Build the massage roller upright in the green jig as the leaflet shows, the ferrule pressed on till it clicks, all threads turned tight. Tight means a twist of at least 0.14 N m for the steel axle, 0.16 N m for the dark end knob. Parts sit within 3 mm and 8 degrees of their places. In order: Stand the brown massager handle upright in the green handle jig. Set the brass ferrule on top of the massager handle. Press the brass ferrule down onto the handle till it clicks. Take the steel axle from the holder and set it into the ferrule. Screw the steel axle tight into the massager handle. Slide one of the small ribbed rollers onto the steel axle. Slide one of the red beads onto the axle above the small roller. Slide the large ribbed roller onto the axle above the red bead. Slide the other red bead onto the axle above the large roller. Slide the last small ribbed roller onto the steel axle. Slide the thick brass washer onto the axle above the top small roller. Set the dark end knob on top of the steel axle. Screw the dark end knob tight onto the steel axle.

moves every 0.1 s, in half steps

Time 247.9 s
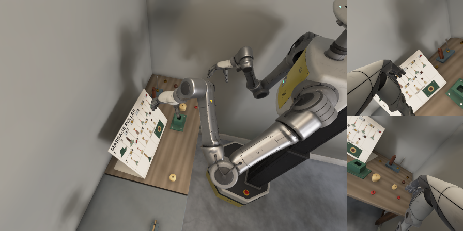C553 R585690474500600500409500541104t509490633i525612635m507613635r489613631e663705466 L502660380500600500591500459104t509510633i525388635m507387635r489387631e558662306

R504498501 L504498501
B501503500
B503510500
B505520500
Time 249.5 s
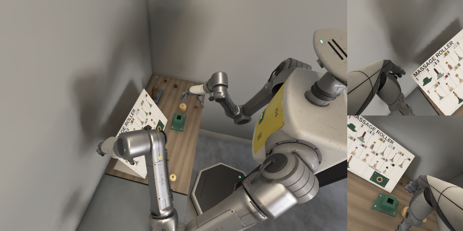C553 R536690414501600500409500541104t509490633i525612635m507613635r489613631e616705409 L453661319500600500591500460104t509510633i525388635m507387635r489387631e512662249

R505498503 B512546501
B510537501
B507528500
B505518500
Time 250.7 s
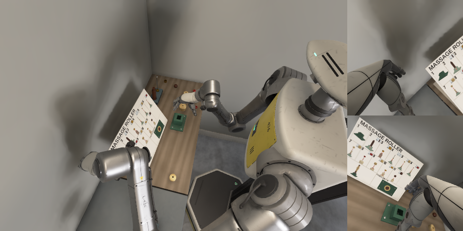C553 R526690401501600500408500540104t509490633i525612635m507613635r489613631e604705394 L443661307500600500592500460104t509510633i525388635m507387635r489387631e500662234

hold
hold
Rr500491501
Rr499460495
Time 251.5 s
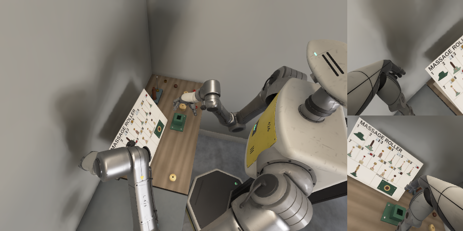C553 R526689402501600500409500540104t509490633i526612635m507613635r489543578e604705394 L444660307500600500592500460104t509510633i525388635m507387635r489387631e500662234

hold
Rr500500496
Rt501505501i500496501m500497500 L503498490
Rt501509501i500493501m500493500r500500499 L501498473
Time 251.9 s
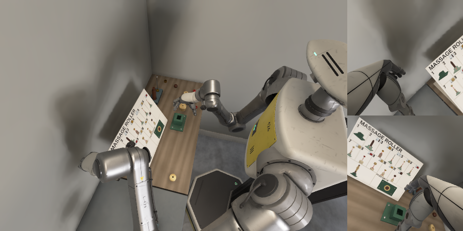C553 R526690402501600500409500540101t509493634i526609636m507611635r489543572e604705394 L443661306500600500592500460104t509510633i525388635m507387635r489387631e501662234

Rt502511500i500490500m500490500 L498496452
Rt502510500i500490499m500489500 L497496433
Rt502509500i500491499m500490500 L496496429
Rt502509500i500491500m500490500 L496498435
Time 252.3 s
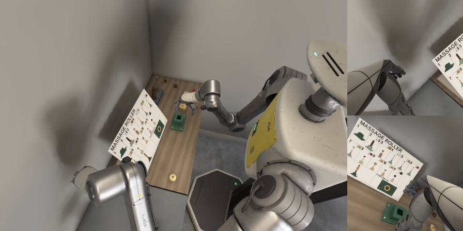C553 R526689401501600500408500540074t511506634i526596635m506597635r489543572e604705394 L442660292500600500591500460104t509510633i525388635m507387635r489387631e506662224

Rt502510500i500490500m500490500 L498498452
Rt502511500i500490500m500489500 L500496467
Rt502510500i500490500m500489500 L501496482
Rt500503500i500495500m500495500
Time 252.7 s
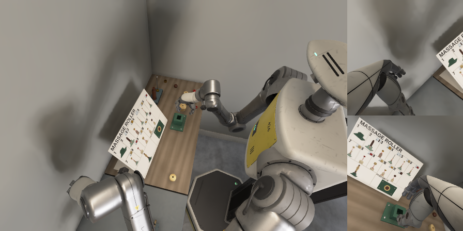C553 R526690402501600500409500540048t513519634i526583635m506583635r489543572e604705394 L441660286500600500591500460104t509510633i525388635m507387635r489387631e509661219

Rt500502500i500495500m500495500
Rt500502500
Rt500504500
Rt501519496i499491498m500491497r500500497
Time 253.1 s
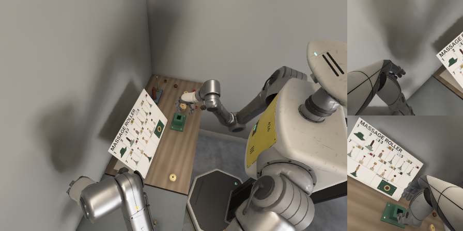C553 R526690402501600500409500540043t514521634i526580635m506580635r489543572e604705394 L441660286500600500592500460104t509510633i525388635m507387635r489387631e509661219

Rt500501500i500499500m500499500r500500499
R504498501i500502501r500500501 L506496502
R506498502
Rm500502500r500500501
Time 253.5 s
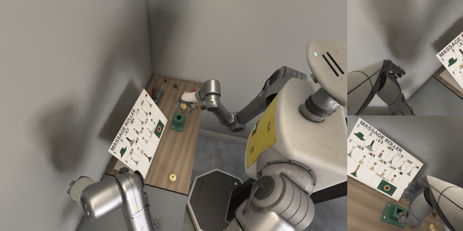C553 R527689402501600500409500540041t514522634i525579636m506579635r489543571e604705394 L442660286500600500592500460104t509510633i525388635m507387635r489387631e509661219

L504496501
hold
hold
R499498502
R495498505501496502500e497496518
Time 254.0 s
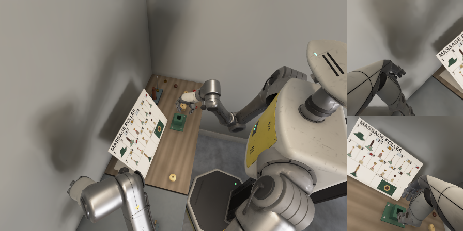C553 R526689402500600500408500540041t514522634i525579636m506580635r489543571e604705394 L442660286500600500592500460104t509510633i525388635m507387635r489387631e509661219

R485498509505492503500e499494537
R478496513507488504500e498488553
R471496517509484504500e499484568
R468498521509480506500e503476583
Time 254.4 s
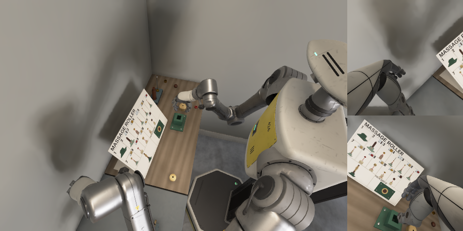C553 R522689404498600505406497533042t514522634i525579636m506580635r489543571e604703405 L442660286500600500592500460104t509510633i525388635m507387635r489387631e509661219

R464498526511478507500e505468599
R463500530509476504500e506456611
R464502536508476502500e506442619
R468502543506478502500e511428625
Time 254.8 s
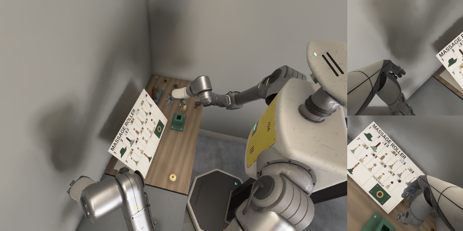C553 R512689412495599513401493514042t514522634i525579636m506580635r489543571e605694427 L442660286500600500592500460104t509510633i525388635m507387635r489387631e509661219

R474500553504480499500e515414624
R482500561503482497500e518402620
R488496569499486496500e524390616
R496490578498492493500e528380607
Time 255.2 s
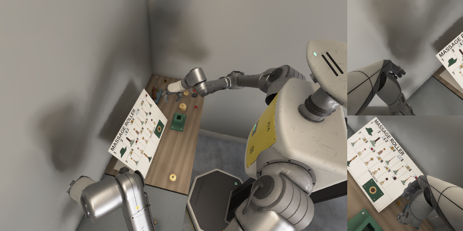C553 R508689425497599515400496503042t514522634i525579636m506580635r489543571e608675452 L442660286500600500592500460104t509510633i525388635m507387635r489387631e509661219

R504482588496498493500e531372595
R511474594493504494500e536370582
R515466595491508496500e540368568
R519458594490512497500e542374552
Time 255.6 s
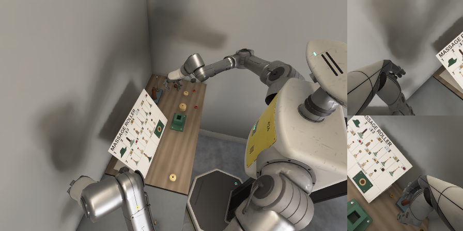C553 R510684444502599511400501506042t514522634i525579636m506580635r489543571e615647470 L442660286500600500592500460104t509510633i525388635m507387635r489387631e509661219

R522452590490514499500e542382538
R522448582489516501500e539392527
R522448574489516501500e535404517
R521452561491514502500e529424510
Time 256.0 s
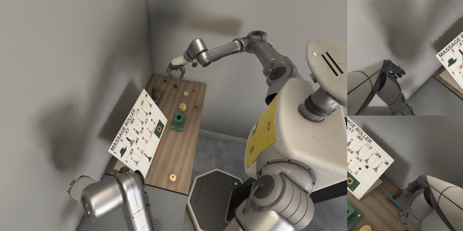C553 R514674460502600503401502517042t514522634i525579636m506580635r489543571e624624476 L442660286500600500592500460104t509510633i525388635m507387635r489387631e509661219

R518458550495514503500e524442504
R515466537495510503500e520456501
R512474526497506503500e510470501
R507488512499504502500
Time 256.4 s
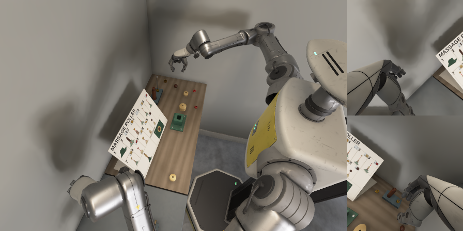C553 R517668467500600500403500523042t514522634i525579636m506580635r489543571e629613476 L442660286500600500592500460104t509510633i525388635m507387635r489387631e509661219

hold
hold
R502498499
hold
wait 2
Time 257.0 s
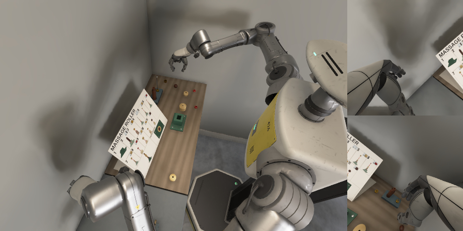C553 R517667468500600500403500524042t514522634i525579636m506580635r489543571e630613476 L442660286500600500592500460104t509510633i525388635m507387635r489387631e509661219

R501498496
hold
hold
hold
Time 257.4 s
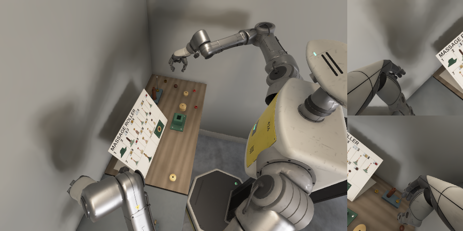C553 R517667467500600500403500524042t514522634i525579636m506580635r489543571e630613476 L442660286500600500592500460104t509510633i525388635m507387635r489387631e509661219

R481510501
R459526508
R433542511
R418552514
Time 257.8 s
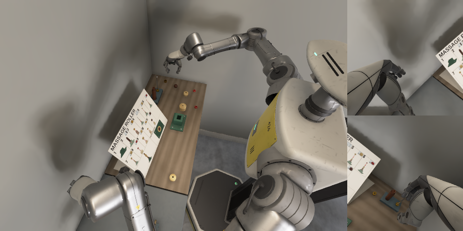C553 R506674469501600500403501524042t514522634i525579636m506580635r489543571e621620477 L442660286500600500592500460104t509510633i525388635m507387635r489387631e509661219

R410558514
R410560512
R416564511501500502500
R423568511
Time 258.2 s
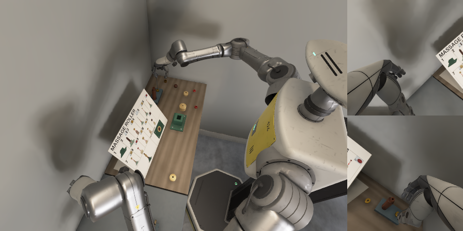C553 R488688473501600499403501523042t514522634i525579636m506580635r489543571e603633473 L442660286500600500592500460104t509510633i525388635m507387635r489387631e509661219

R435568510
R448560509e441536472
R465544505e458524479
R478528505
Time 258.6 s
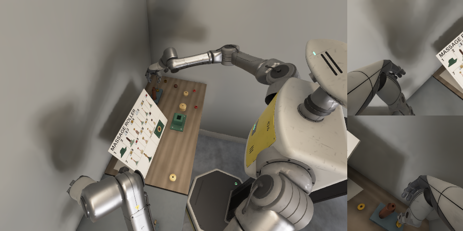C553 R477699474501600499403501523042t514522634i525579636m506580635r489543571e591640468 L442660286500600500592500460104t509510633i525388635m507387635r489387631e509661219

R491514502
hold
hold
hold
hold
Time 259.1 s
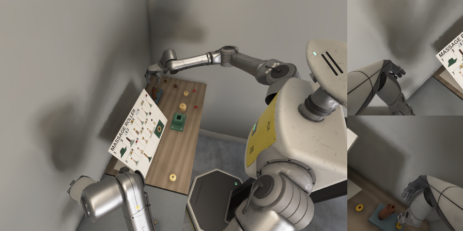C553 R476700474500600500403500524042t514522634i525579636m506580635r489543571e590642467 L442660286500600500592500460104t509510633i525388635m507387635r489387631e509661219

R499518489
R497538481
R499548481
R501548488
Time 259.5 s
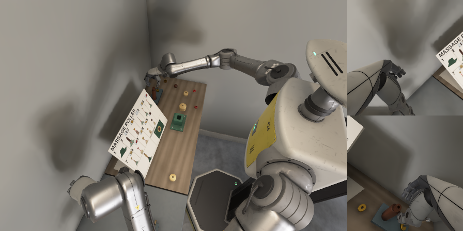C553 R476707472500600500403500523042t514522634i525579636m506580635r489543571e589646465 L442660286500600500592500460104t509510633i525388635m507387635r489387631e509661219

R502548492
R502546499
R502540499
R502528499
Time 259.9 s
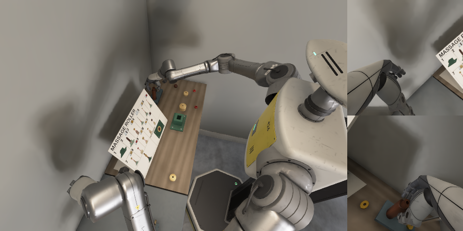C553 R476717471500600500403500524042t514522634i525579636m506580635r489543571e588651462 L442660286500600500592500460104t509510633i525388635m507387635r489387631e509661219

R502514499
R502504501
hold
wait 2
Rt501504500i500495499m500497500
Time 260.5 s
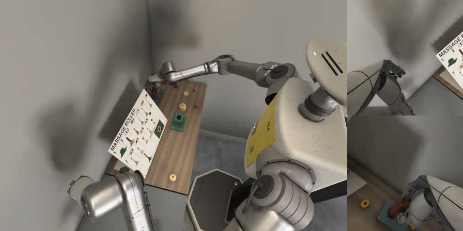C553 R475719471500600500403500524042t514522634i525579636m506580635r489543571e588653461 L442660286500600500592500460104t509510633i525388635m507387635r489387631e509661219

Rt501505500i500494499m500496500
Rt501505500i500495500m500496500
Rt501504500i500496500m500496500
Rt501503500i500496500m500496500
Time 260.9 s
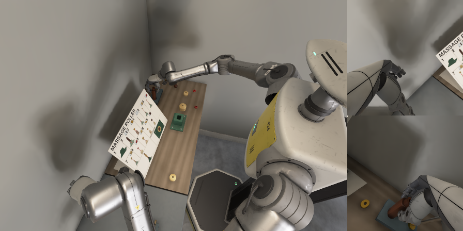C553 R475719471500600500403500524030t515527634i525573635m506575635r489543571e588653461 L442660286500600500592500460104t509510633i525388635m507387635r489387631e509661219

Rt501503500i500495500m500496500
Rt501503500i500496500m500496500
Rt501504500i500496500m500496500
Rt500499500i500495500m500496500
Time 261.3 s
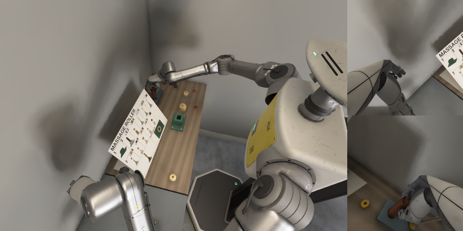C553 R475719471500600500403500524023t515530634i526568635m506570635r489543571e588653461 L442660286500600500592500460104t509510633i525388635m507387635r489387631e509661219

Ri500501500m500496500
Ri500501500m500495500
Rm500495500
Rt501507499i500496499m500499499
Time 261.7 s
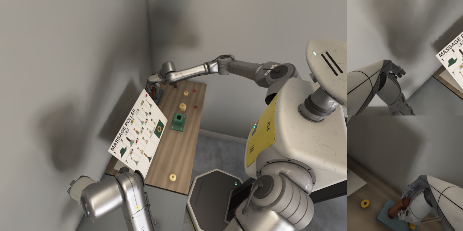C553 R475719471500600500403500524023t515528634i526568636m506566636r489543571e588653461 L442660286500600500592500460104t509510633i525388635m507387635r489387631e509661219

Rt502516496i499492498m500496497r500500497
Rt502524493i498489496m500492495
Rt502522493i498489496m500490495r500500497
R502488499t502522493i498488496r500500497
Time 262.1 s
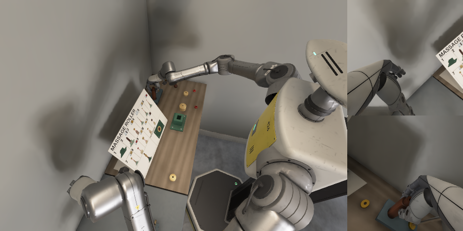C553 R475719471500600500403500524019t515531634i525566635m507566635r489543568e588653461 L442660286500600500592500460104t509510633i525388635m507387635r489387631e509661219

R504470499t502522493m499490496r500500497
R510456492t502522493r500500497
R520454478t502522493r500501497
R537458460t502522493r500501497e530484518
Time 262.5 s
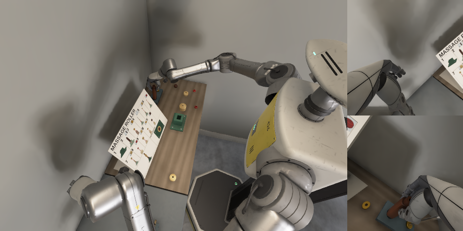C553 R477712469500600500403500524019t515531634i525566635m506566635r489544565e591650464 L442660286500600500592500460104t509510633i525388635m507387635r489387631e509661219

R554464442t502522493r500501497
R566468430498500499500t501522493
R567468425t501522493r500501498
R568470423t501522493
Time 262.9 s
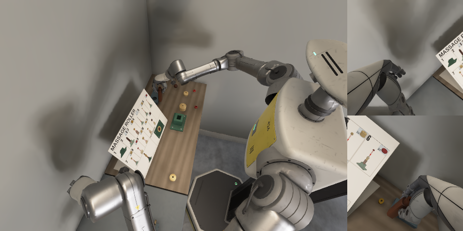C553 R488706457499600500403499524019t515531634i525566635m506566635r489545562e602649467 L442660286500600500592500460104t509510633i525388635m507387635r489387631e509661219

R568470423t501522493r500502499
R570474423t501522493
R570478423t501522493e532498504
R570486423t501522493e527504501
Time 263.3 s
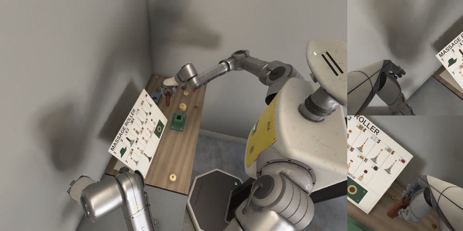C553 R501700441499600500403499524019t515531634i525566635m506566635r489547560e611649469 L442660286500600500592500460104t509510633i525388635m507387635r489387631e509661219

R568498423t501522493e524516496
R564508430t501522493e521524491
R555510440t501522493e517524490
R544508451t501522493e511520490
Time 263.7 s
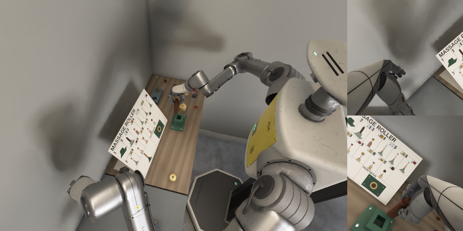C553 R515700427499600500403499524019t515531634i525566635m506566635r489547560e617653467 L442660286500600500592500460104t509510633i525388635m507387635r489387631e509661219

R530506464t501522493e504516493
R518502480t501522493i499489497e501508496
R508502492t501522493e498502499
Rt500522493
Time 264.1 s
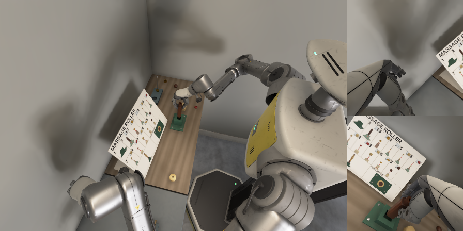C553 R520701420500600500403500524019t515531634i526566635m506566635r489547560e618655466 L442660286500600500592500460104t509510633i525388635m507387635r489387631e509661219

R502498501t500522493
Rt500522493
Rt500522493
Rt500522493
Rt500522493
Rt500522493
Rt500522493
Rt500522493
Rt500522493
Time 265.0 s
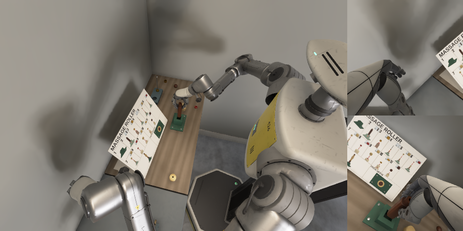C553 R520701420500600500403500524019t515531634i526566635m506566635r489547560e618655466 L442660286500600500592500460104t509510633i525388635m507387635r489387631e509661219

R504502499499500502500t500522493
R506506502497500503500t500522493
R506510502497500505500t500522493
R506512502t500522493
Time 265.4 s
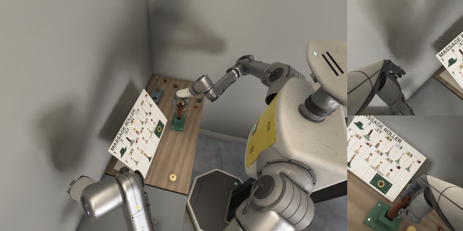C553 R521703420497600498403498524019t515531634i526566635m506566635r489547560e620656466 L442660286500600500592500460104t509510633i525388635m507387635r489387631e509661219

R504514499t500522493
R502512499499500502500t500522493i498489496
R502510501t500522493
R502508501t500522493
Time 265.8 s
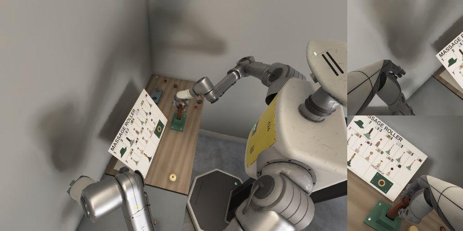C553 R521706421497600498403497524019t515531634i526566635m506566635r489547560e622657465 L442660286500600500592500460104t509510633i525388635m507387635r489387631e509661219

R502510501t500522493
R502514499t500522493
R502510499t500522493
Rt500522493
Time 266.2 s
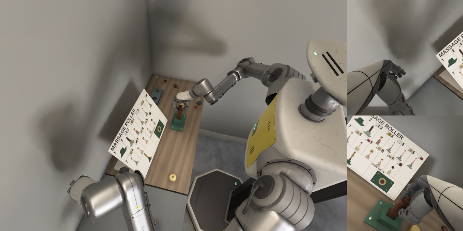C553 R521708420497600498403497524019t515531634i526566635m506566635r489547560e622659464 L442660286500600500592500460104t509510633i525388635m507387635r489387631e509661219

Rt500522493
Rt500522493
R502500501t500522493
R502512501t500522493
R502528499t500522493
R502538499t500522493
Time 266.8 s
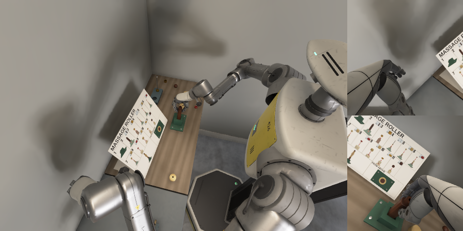C553 R521711420497600498403497524019t515531634i526566635m506566635r489547560e623661463 L442660286500600500592500460104t509510633i525388635m507387635r489387631e509661219

R502540499t500522493
R502532499t500522493
R502524499t500522493
R502512499t500522493
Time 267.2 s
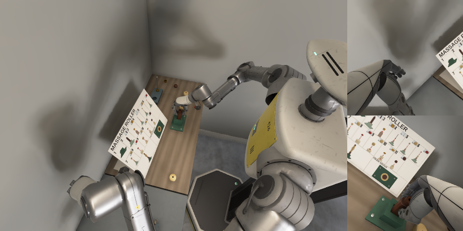C553 R521717420497600498403497524019t515531634i526566635m506566635r489547560e624664461 L442660286500600500592500460104t509510633i525388635m507387635r489387631e509661219

Rt500522493
Rt500522493m500491497
R502500499t500522493
Rt500518495i498491497m500493497
Rt500507499i499496499m500497499
Rt500499500i500501500m499500500
Rm500501500
Ri500501500
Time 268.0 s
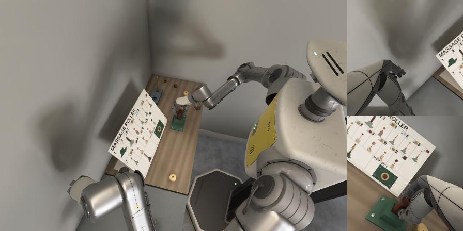C553 R521719420496600498403497524022t515529634i526567636m506567635r489547560e624665461 L442660286500600500592500460104t509510633i525388635m507387635r489387631e509661219

Rt500500499i500501500m500501500
Rt500498500i500502500m500503500
Rt499494500i500508500m500508500r500499503
Rt499491500i500511500m500511500r500499505
Rt499494500r500499506
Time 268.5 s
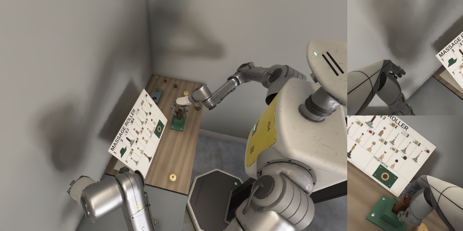C553 R521719420497600498403497524036t514523634i526575636m507575635r489546563e624665461 L442660286500600500592500460104t509510633i525388635m507387635r489387631e509661219

Rt500498500r500499506
Rr500498505
R501496502r500498504
R506486516499500498500
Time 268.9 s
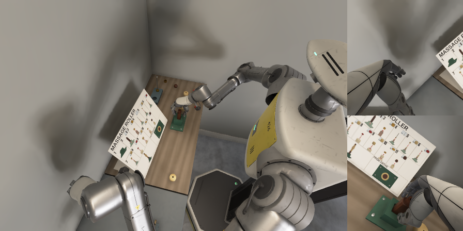C553 R521719420497600498403497524042t514521634i526579636m507580635r489544570e624665461 L442660286500600500592500460104t509510633i525388635m507387635r489387631e509661219

R509472536499500496500
R512470565499502496500e514440535
R510478589501502498500e522432535
R495490604502506499500
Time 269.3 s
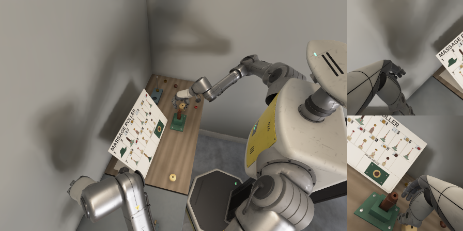C553 R522714430499600497403500524042t514521634i526579636m507580635r489543571e627654467 L442660286500600500592500460104t509510633i525388635m507387635r489387631e509661219

R480502607504510499500
R470510606504512499500
R468512605504512499500
R469512603506512500500
